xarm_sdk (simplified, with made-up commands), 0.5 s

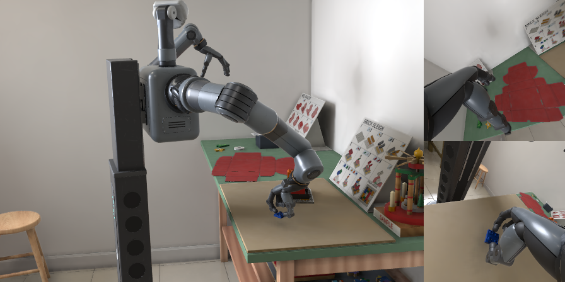R 346 -311 40, -1 5 -100, -26 96 5, 14, tips 17 24 108, 26 66 110, 6 44 68, -13 41 61. L 363 486 447, 0 0 -100, -100 0 0, 96, tips 17 13 122, 29 -106 123, 6 -107 125, -18 -107 121. Base. Camera -285 -1768 629, 26 94 -21, 96 -27 -3
right.set_servo_cartesian([346.2, -310.8, 40.4, 177.3, 0.0, -164.6])
right.set_gripper_position(126)
right.move_thumb(17.5, 24.0, 107.7)
right.move_index(25.6, 65.6, 109.6)
right.move_middle(5.6, 43.8, 67.8)
right.move_ring(-13.3, 41.4, 60.6)
left.set_servo_cartesian([363.1, 485.9, 447.4, -180.0, 0.0, -90.0])
left.set_gripper_position(850)
left.move_thumb(16.9, 12.7, 121.9)
left.move_index(29.1, -106.0, 123.5)
left.move_middle(5.6, -107.0, 124.6)
left.move_ring(-18.0, -107.0, 121.0)
base.move(0.0, 0.0, 0.0)

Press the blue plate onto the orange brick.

right.set_servo_cartesian([393.5, -237.7, 114.7, 177.6, -0.1, -182.0])
right.set_gripper_position(96)
right.move_thumb(17.6, 25.5, 106.6)
right.move_index(25.6, 62.4, 108.1)
right.move_middle(5.6, 43.8, 68.0)
right.move_ring(-13.3, 41.5, 60.6)
left.set_servo_cartesian([363.2, 486.3, 447.1, -180.0, 0.0, -90.0])
